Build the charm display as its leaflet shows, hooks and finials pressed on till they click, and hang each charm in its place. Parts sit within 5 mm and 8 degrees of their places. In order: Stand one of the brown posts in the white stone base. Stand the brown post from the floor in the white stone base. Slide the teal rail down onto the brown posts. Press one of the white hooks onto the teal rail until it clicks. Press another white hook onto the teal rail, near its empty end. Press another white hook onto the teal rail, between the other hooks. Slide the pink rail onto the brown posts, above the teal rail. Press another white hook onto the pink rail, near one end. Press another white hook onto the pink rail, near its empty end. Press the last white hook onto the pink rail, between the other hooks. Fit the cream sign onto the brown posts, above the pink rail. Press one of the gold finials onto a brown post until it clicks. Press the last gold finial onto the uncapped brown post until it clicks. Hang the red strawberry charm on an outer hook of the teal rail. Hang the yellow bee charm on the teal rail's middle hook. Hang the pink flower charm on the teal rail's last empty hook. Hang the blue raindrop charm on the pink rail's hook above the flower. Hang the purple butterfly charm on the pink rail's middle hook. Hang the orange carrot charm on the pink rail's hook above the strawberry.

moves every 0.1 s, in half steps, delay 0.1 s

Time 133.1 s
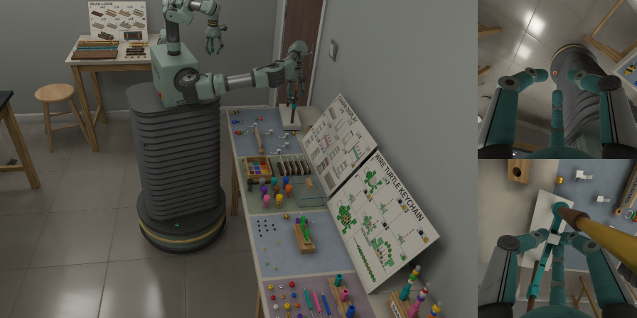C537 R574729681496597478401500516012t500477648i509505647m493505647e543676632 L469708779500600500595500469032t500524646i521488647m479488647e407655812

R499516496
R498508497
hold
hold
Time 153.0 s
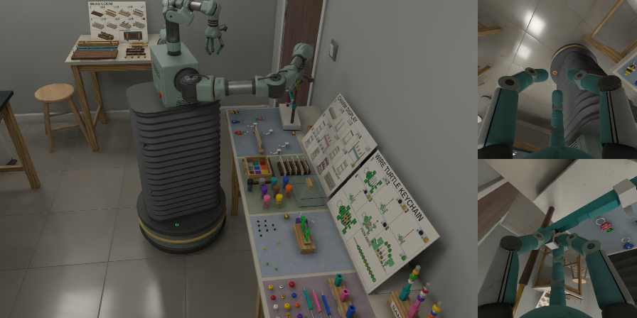C537 R575725702489595529408501461011t500481647i506506646m489508650e544686627 L469708779500600500595500469032t500524646i521488647m479488647e407655812

Rt500504499
Rt500505498
R498498497
hold
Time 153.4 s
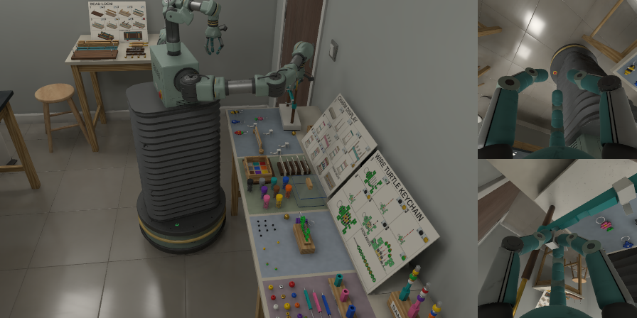C537 R575724702489595529408501461011t500481648i506505646m489508650e544684628 L469708779500600500595500469032t500524646i521488647m479488647e407655812

R498496497
R497480492
R495464486
R484452472
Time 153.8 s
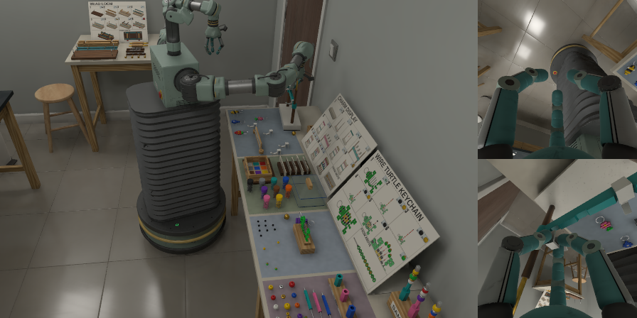C537 R575722702489595529408501461011t500482647i506505646m489508650e544683627 L469708779500600500595500469032t500524646i521488647m479488647e407655812

R468448457
R445450436
R427450420
R416460405501506502500e482506393
